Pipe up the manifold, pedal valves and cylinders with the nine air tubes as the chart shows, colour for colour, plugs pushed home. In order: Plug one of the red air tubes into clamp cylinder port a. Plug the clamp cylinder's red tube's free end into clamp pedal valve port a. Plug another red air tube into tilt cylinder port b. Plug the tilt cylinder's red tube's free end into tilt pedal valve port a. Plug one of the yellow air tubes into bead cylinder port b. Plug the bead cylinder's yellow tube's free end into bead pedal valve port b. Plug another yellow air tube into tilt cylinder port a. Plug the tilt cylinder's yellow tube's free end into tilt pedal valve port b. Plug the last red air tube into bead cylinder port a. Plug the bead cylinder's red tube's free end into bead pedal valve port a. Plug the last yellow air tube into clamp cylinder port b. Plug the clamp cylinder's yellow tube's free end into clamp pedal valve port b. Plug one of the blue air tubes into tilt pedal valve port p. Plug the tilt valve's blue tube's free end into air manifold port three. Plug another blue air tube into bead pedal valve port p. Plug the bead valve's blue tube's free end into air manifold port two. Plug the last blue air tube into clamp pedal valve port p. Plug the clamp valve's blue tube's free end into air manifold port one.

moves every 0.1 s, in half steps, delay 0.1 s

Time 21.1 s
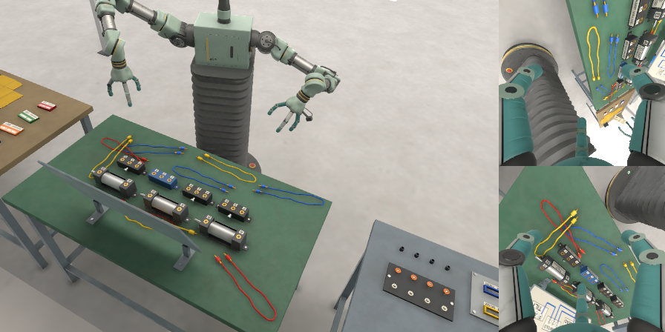C546 R372737585500600500600500492126t500429647i561535647m439535647e353648646 L549748560447584486482473405125t500571647i561465647m439465647e612729624

Rt500505500i490495500m510495500 L377436513t500495500i490505500m510506500
Rt500506500i490494500m510494500 L371432515500500500500t500495500i491506500m509505500
Rt500507500i490494500m510494500 L374432516t500493500i491506500m510506500e432478396
Rt500508500i490494500m510494500 L384438516t500492500i490506500m510506500
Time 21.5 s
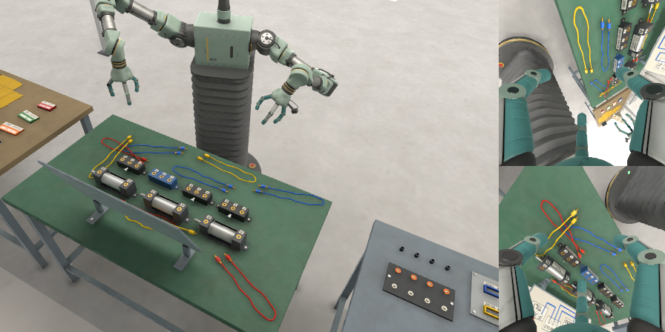C546 R371737585500600500600500492103t500437647i550529647m450529647e353648646 L531739562448584486482473405104t500564647i550471647m450471647e606726611

Rt500508500i490494498m510494498 L398446514t500492500i490506500m510506500
Rt500508500i490494494m510494494 L418456512t500492500i490506500m510506500
Rt500508500i490494490m510494490 L440466508t500491500i490506500m511506500
Rt500508500i489494488m511494488 L464478506t500491500i489506500m511506500
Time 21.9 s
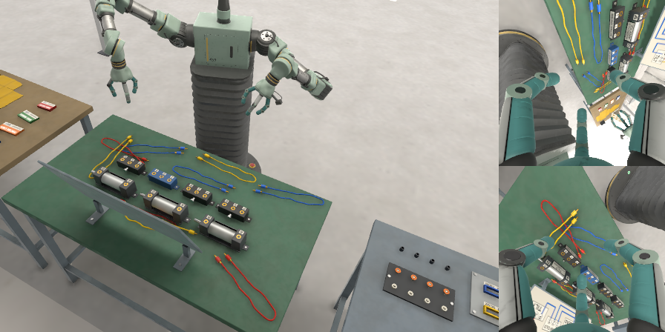C546 R371737585500600500600500492077t500447647i537521645m463521645e353647646 L514731563448584486482473405079t500554647i539478647m462478647e596722597

Rt500511494i490494491m510494491 L483488505t500489500i489506500m511506500
Rt500512491i490495495m510495495 Lt500488500i495503500m505503500
Rt500512489i491495499m509495499 Lt500488500i495503500m504503500
Rt500513491i495497500m505497500 Lt500487500
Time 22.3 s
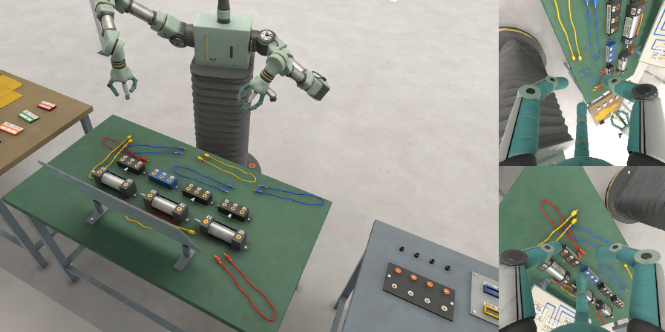C546 R371737585500600500600500492052t500458644i526515633m474515633e353647646 L509728564448584486482473405055t500543647i528484647m473484647e593720593

Ri497498500m503498500 Lt500493498i489506497m511506497
Rt500507498 Lt500497500i499501500m501500500
Rt500505499 Lt500498500m499499500
R501496504t500505500
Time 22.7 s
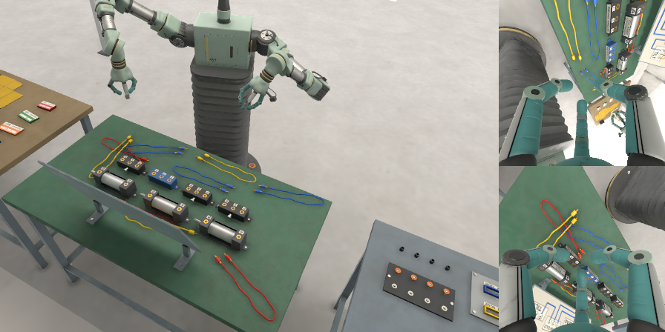C546 R371737585500600500600500492032t500473633i519511633m481511633e353647647 L509728564448584486482473405035t500530646i521488646m480488646e593720593

Rt500499499i497499499m503499499
R502494506t500502500i499500500m501500500
Rt500502500
Ri501500500m499500500
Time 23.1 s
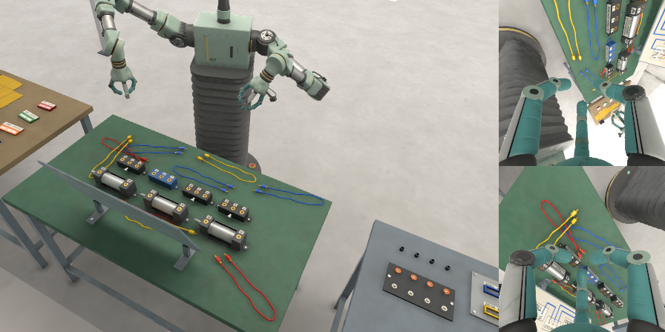C546 R371737585500600500600500492028t500475632i518511632m482511632e353647647 L509728564448584486482473405040t500528647i524486647m476486647e593720593

hold
Ri501500500m499500500
hold
B501501501
B505505504
B511512509
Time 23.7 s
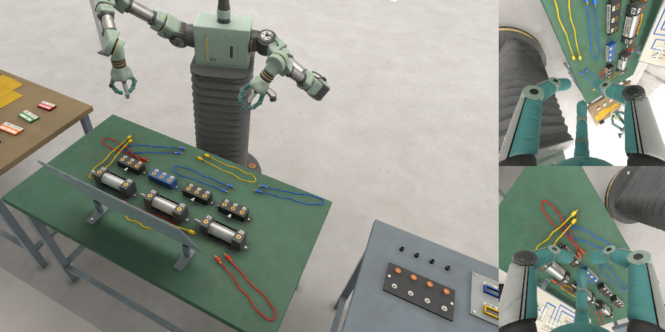C546 R371737585500600500600500492027t500478633i519511632m481511632e353647647 L509728564448584486483473405040t500528647i524486647m476486647e593720593

B518518514
B523524518
B528530522
B533536526
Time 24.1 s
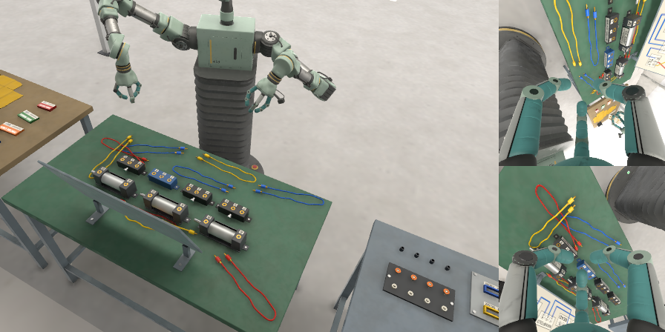C546 R381737574500600500600500496027t500478633i519511632m481511632e361647634 L519728558448584484486473405040t500528647i524486647m476486647e602720590

R503496503 B538540530
B541543533
B543546535
B545550536
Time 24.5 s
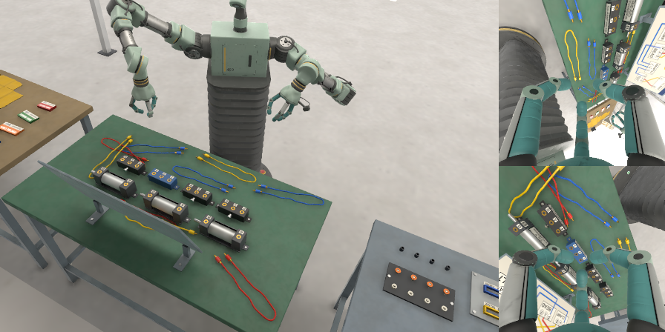C546 R406737549500600500600500504027t500478633i519511632m481511632e381647607 L545728545450584479495473404040t500528647i524486647m476486647e625720584

B547552538
B548553539
B549552539
B548552539
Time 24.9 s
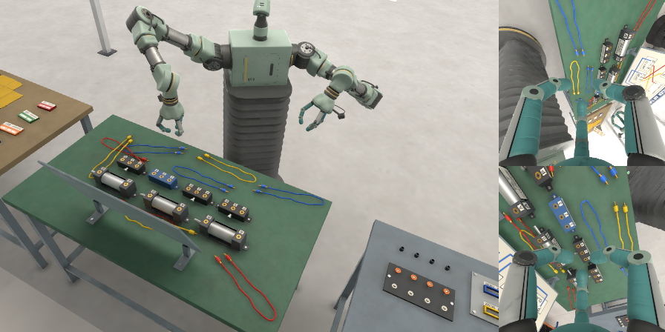C546 R441737520500600500599500516027t500478633i519511632m481511632e409647576 L580728531452584474505473404040t500528647i524486647m476486647e655720580

B546551538
B544548536
B542545533
B539541531
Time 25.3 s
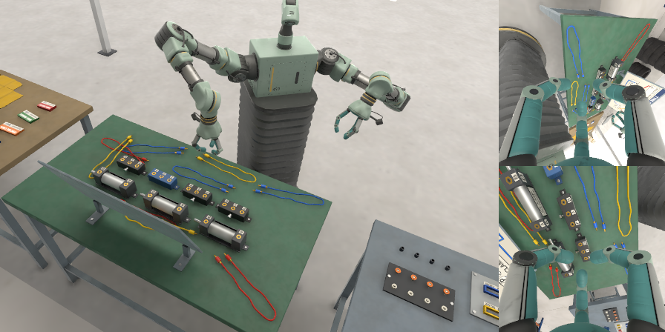C546 R480737495500600500596500527027t500478633i519511632m481511632e441647547 L616728522456584469516473405040t500528647i524486647m476486647e685720579

B535537528
B530532524
B525527520
B520521516
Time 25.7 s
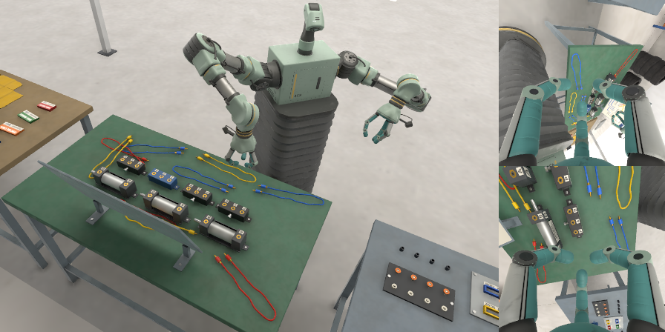C546 R511737479500600500594500535027t500478633i519511632m481511632e467647528 L644728518458584465524473407040t500528647i524486647m476486647e707720580

B514515511
B508508506
B504502505
B506500512
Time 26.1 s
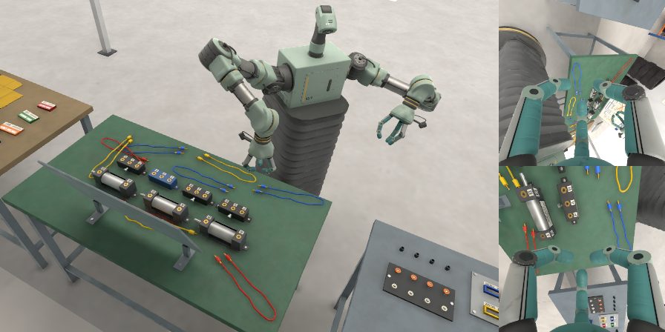C546 R524737474500600500593500538027t500478633i519511632m481511632e479647521 L656728517459584463527473408040t500528647i524486647m476486647e717719582

B514499526
R503500497 B523499541
B530499554
B535500563
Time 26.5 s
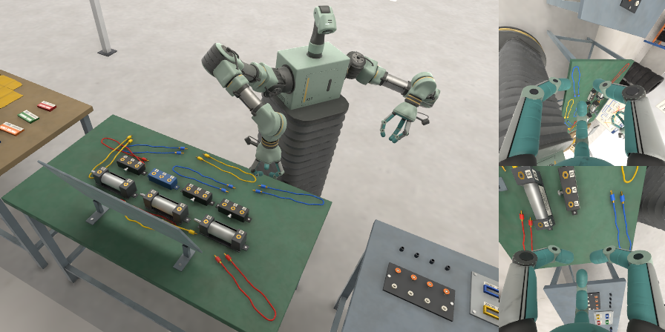C546 R533736466501600500589500545027t500478633i519511632m481511632e488647508 L662727519463584460534472410040t500528647i524486647m476486647e720720586

B538500570
B539500572
B538500570
B535500564
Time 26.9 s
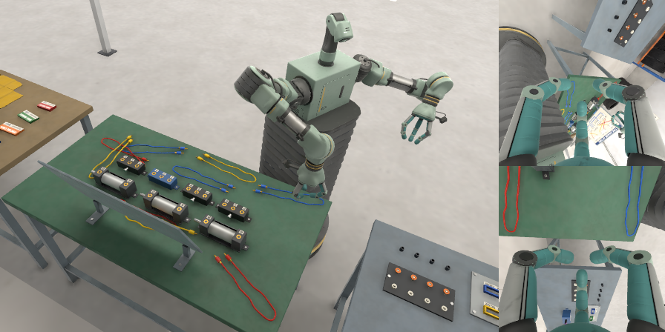C546 R570737443500600501579500562027t500478633i519511632m481511632e515647477 L686728521471584454551473419040t500528647i524486647m476486647e727720600

B530500555
B523500543
B515500528
B507500513
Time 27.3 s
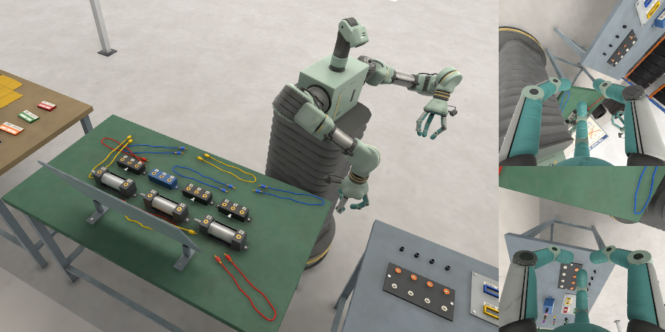C546 R602737433500600500567500574027t500478633i519511632m481511632e541647457 L703728528479584450564473428040t500528647i524486647m476486647e730720613

hold
hold
hold
hold
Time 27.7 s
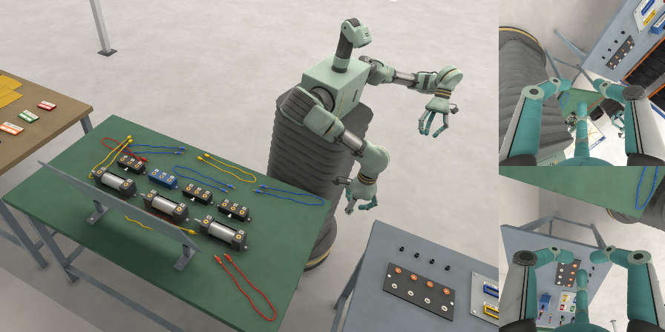C546 R606737432500600500566500575027t500478633i519511632m481511632e545647454 L705728530480584449566473430040t500528647i524486647m476486647e731719615

hold
hold
hold
hold
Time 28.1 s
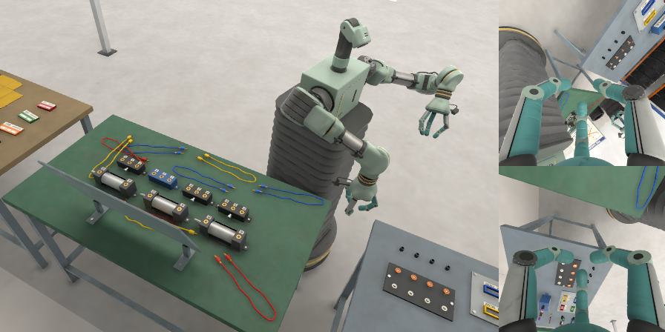C546 R606737432500600500566500575027t500478633i519511632m481511632e546647454 L705728530480584449566473430040t500528647i524486647m476486647e731720615

R473494491
R448490477500498500500
R414486458500496500500
R387482444500494500500
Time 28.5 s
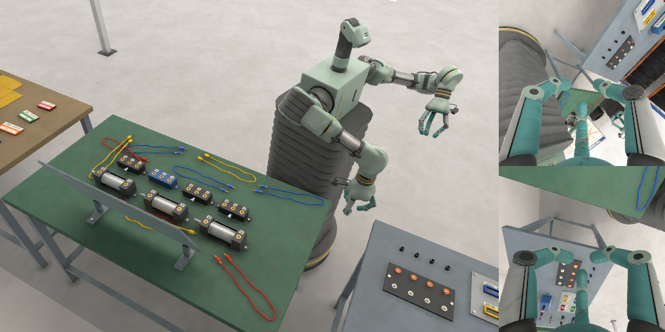C546 R604737431500600500566500575027t500478633i519511632m481511632e543648454 L705728530480584449566473430040t500528647i524486647m476486647e731720615

R365484433500494500500 L498498501
R354490428500492500500
R349504426499492502500
R349522426499492502500
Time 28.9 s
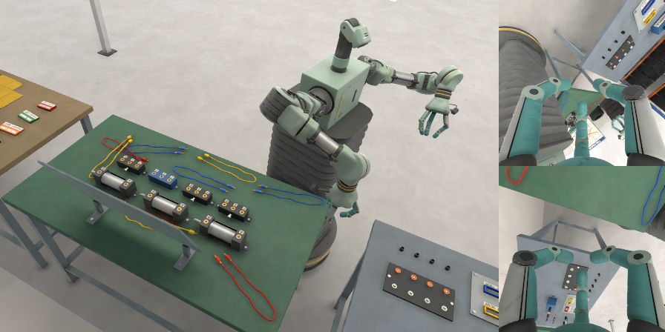C546 R584734420501600500563499578027t500478633i519511632m481511632e529652459 L704728530480584449566473430040t500528647i524486647m476486647e731720615

R353544427499492502500
R359564431
R366586437499494502500
R376604441499494502500
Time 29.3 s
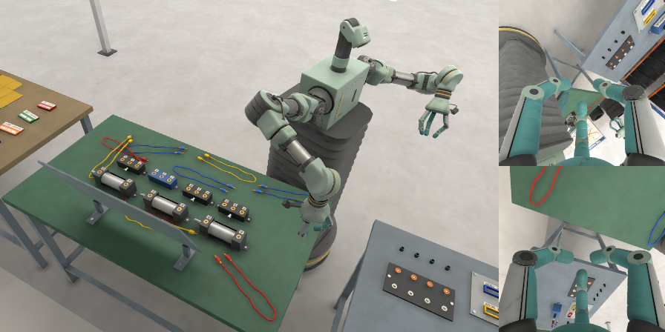C546 R561740408501600500560499580027t500478633i519511632m481511632e519658461 L704728530480584449566473430040t500528647i524486647m476486647e731720615

R386618447499494502500
R393626451
R397628452499496502500
R402630454498496501500
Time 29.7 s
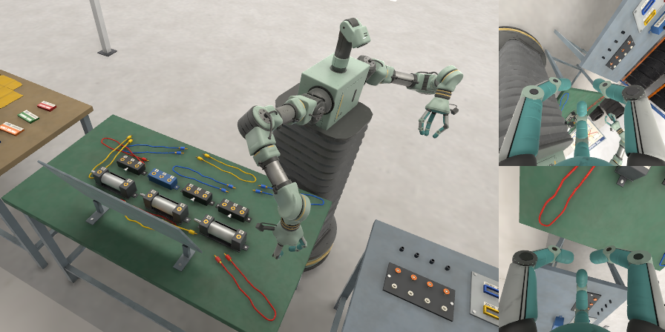C546 R545755399501600500558499582027t500478633i519511632m481511632e515671458 L704728530480584449566473430040t500528647i524486647m476486647e731720615

R417628463498496501500
R436622472498496501500
R460604484
R480580495
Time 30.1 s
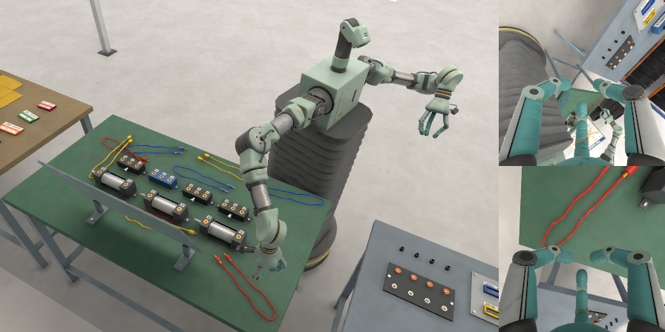C546 R531776392501600500556499583027t500478633i519511632m481511632e514688453 L704728530480584449566473430040t500528647i524486647m476486647e731720615

R492550502
hold
hold
hold
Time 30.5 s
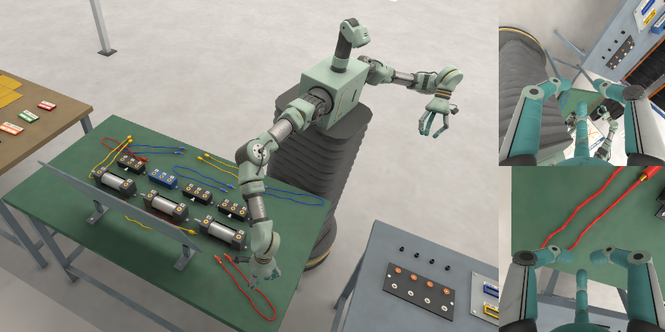C546 R527789390501600500555500583027t500478633i519511632m481511632e514698452 L704728530480584449566473430040t500528647i524486647m476486647e731720615

hold
hold
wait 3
R502494506
hold
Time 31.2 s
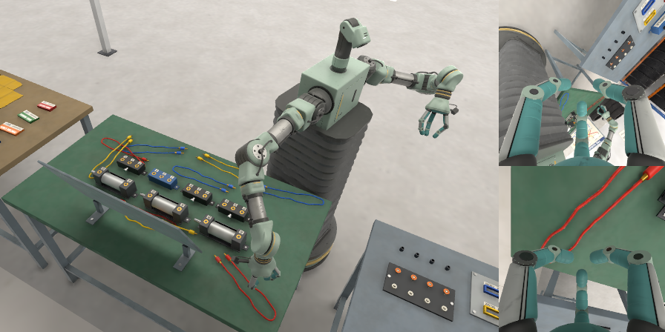C546 R527789390500600500555500583027t500478633i519511632m481511632e514698452 L704728530480584449566473430040t500528647i524486647m476486647e731720615

hold
R499496504
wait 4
Re494514502
hold
